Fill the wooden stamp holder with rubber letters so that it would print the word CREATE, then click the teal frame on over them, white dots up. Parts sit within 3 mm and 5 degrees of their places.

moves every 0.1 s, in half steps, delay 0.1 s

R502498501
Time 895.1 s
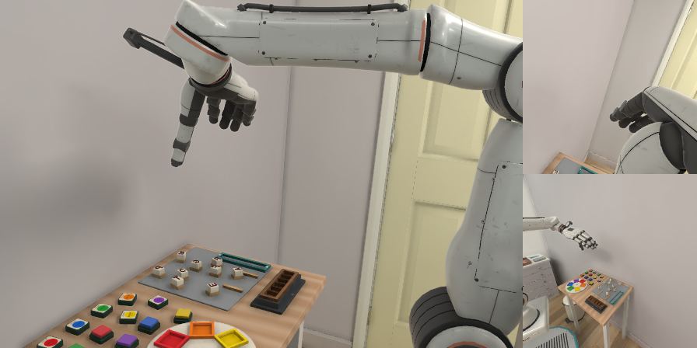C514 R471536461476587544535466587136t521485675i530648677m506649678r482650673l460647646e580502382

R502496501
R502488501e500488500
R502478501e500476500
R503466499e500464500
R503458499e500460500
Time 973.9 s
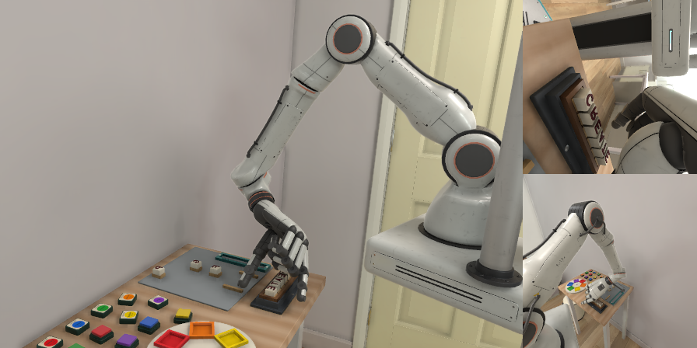C514 R511622475473571434593501463086t522495678i520642678m509563599r486557589l470557579e549487504

Rr500500503l500500503
R503494499t500508501i500496502r500500504
R503488499t500514501i500490501
R503482499t500515501i500489502
R503476499t500511500i500489500
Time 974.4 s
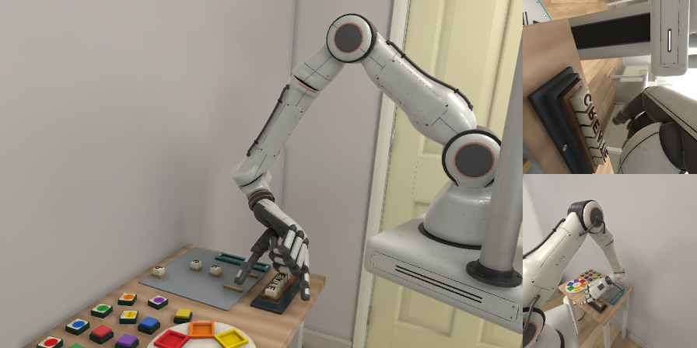C514 R511621475473571435593501463087t522493677i522643678m509562605r486557593l470556585e549486503

R503474502500502500500t500512500i500489500
R502476504503508499500t500512500i500489500
R501480505507516497500t500512500i500489500
R500480507510526495500t500511500i500489500
R500484512512530491500t500509497i500489500
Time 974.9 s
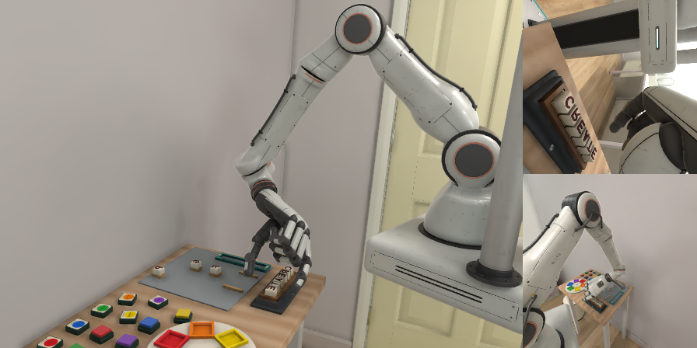C514 R510615476469573439590501457059t522513677i522624678m509562605r486557594l470556585e554481502

R498490520512532491500t500508492i500489492
R494494525512534491500t500509485i500489486
R492494528512534491500t500507487i501488480
R488496532512532488500t500503493i500496491
R484496537512532488500t501504492i501497493
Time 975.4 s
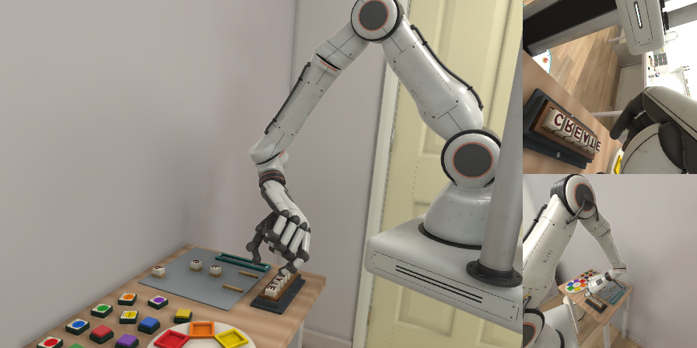C514 R508613482460582459572501431033t522528663i522604664m509562605r486557594l470556585e562474502

R485496540510534487500t502503495
R485496540510534487500
R483496539507532488500t502501498
R483496539507532488500t501501498
R485498540508534486500t499501499
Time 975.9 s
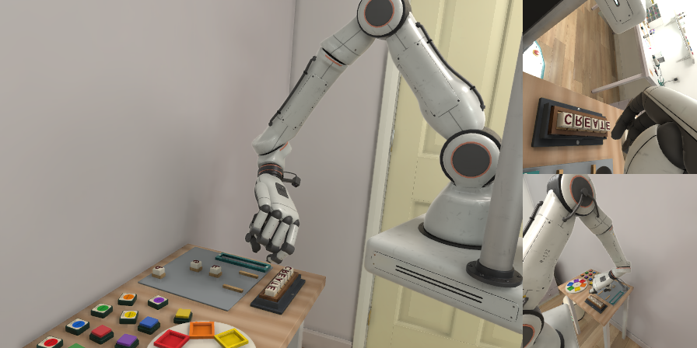C514 R503613494461590479547500412028t524532656i523601657m509562605r486557594l470556585e565473503

R485498540507534485500
R482496541505534484500t499500500
R482496541504532486500
R482498541504532486500
R481498542502532485500
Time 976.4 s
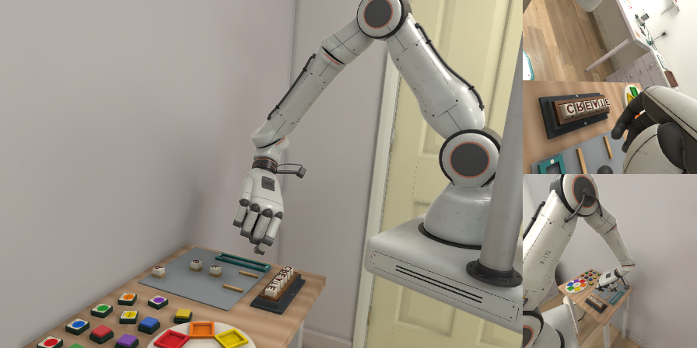C514 R499613506471596495517500401027t523533655i523601657m509562605r486557594l470556585e565473506

R481496542502534485500
R484496537500534484500
R486498531499534486500
R487502529499532486500
R490508524497532486500
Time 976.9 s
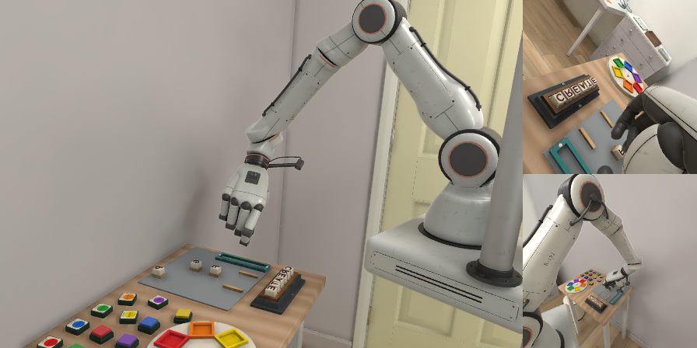C514 R494613517486599502484500401027t523533655i523601657m509562605r486557594l470556585e564476509

R490516520497534486500
R493522515497528489500
R498522508497518493500
R500520504499510497500
R502518501
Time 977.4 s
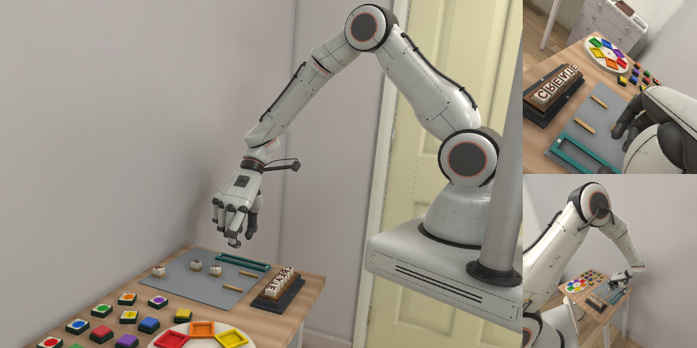C514 R492618522499600500459500409027t523533655i523601657m509562605r486557594l470556585e561480513

R503514499
R503512499
hold
hold
R502498501
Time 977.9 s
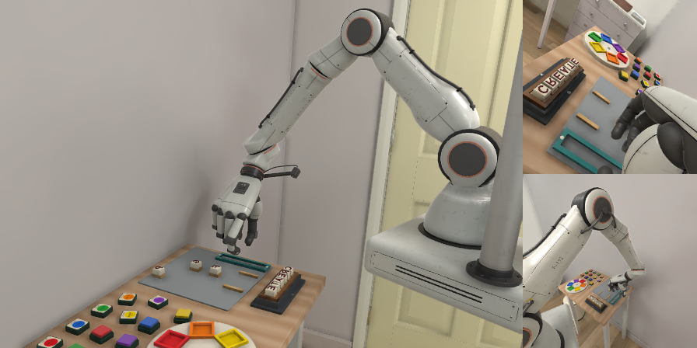C514 R492622522499600501457500410027t523533655i523601657m509562605r486557594l470556585e560482514

hold
hold
R503502499
R503506499
R503512499
R503518499
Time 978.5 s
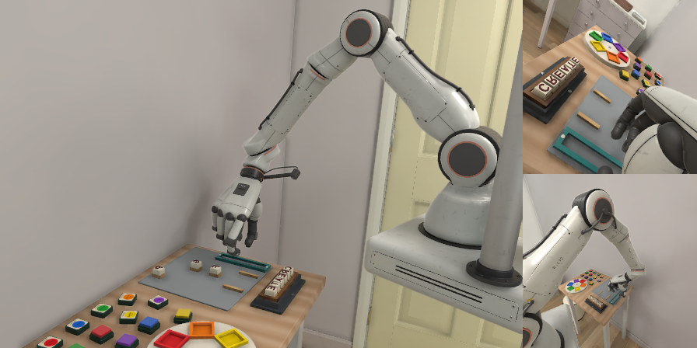C514 R492623522499600501457500409027t523533655i523601657m509562605r486557594l470556585e559483514

R503522502
R503522502
R503520499
R501518498
R503516499
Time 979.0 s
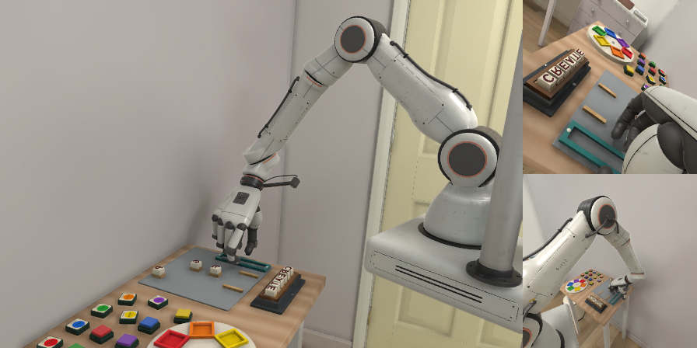C514 R492630522499600501457500409027t523533655i523601657m509562605r486557594l470556585e557486516

R502514501
R502508501
R503504499
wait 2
Rt501505500i500498501
Rt501507500i501496501
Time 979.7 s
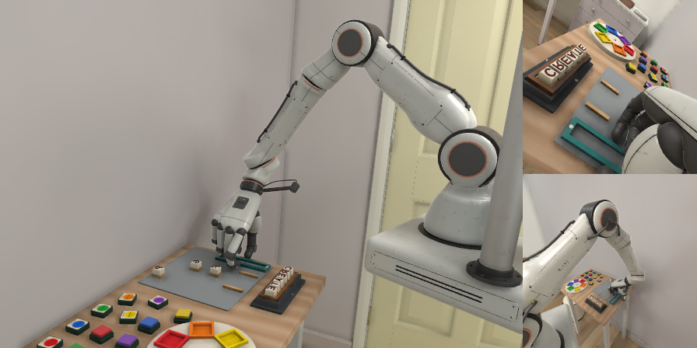C514 R492632522499600500457500409027t523533655i523600656m509562605r486557594l470556585e555488517

hold
Ri500495500
Ri500495500
Rt500501500i500495500
Rt500501500i500495500
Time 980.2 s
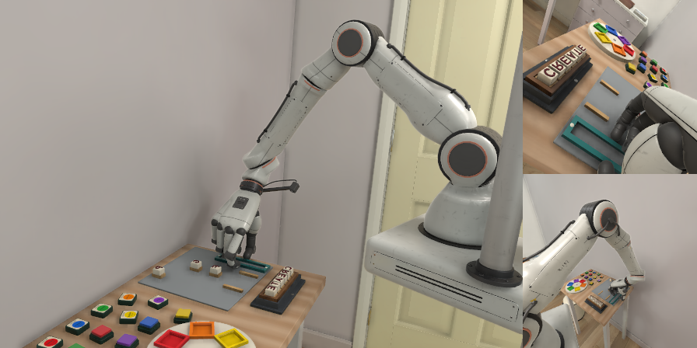C514 R492632522499600500457500410018t524540655i524597656m509562605r486557594l470556585e555488517

Rt500502500
Rt500499499i500499499m500500499r500500499l500500499
Rt500501499i500497499m500500496r500500496l501500496
Rm500500495
Rt500503499m500500495r500500496l501501496
Ri500497500m500500495r500500496l501501496
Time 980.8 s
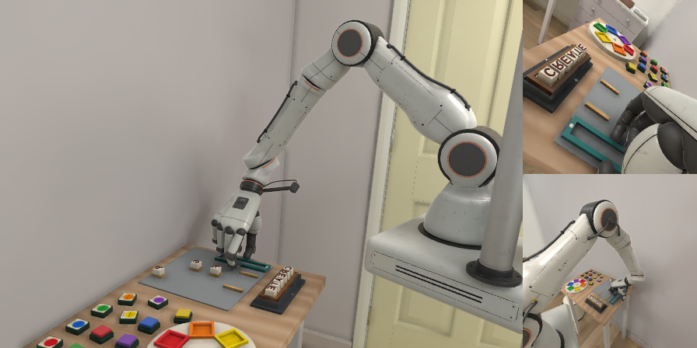C514 R492632522499600501457500410017t524540654i524595656m509562601r486557590l470556581e555488517

Rm500500496r500500496
Rm500500496r500501496l500501497
R504500500m500500496r499501497l500501497
R504496500m500501498r499502498
R504492500m500501500r499502500l500499500
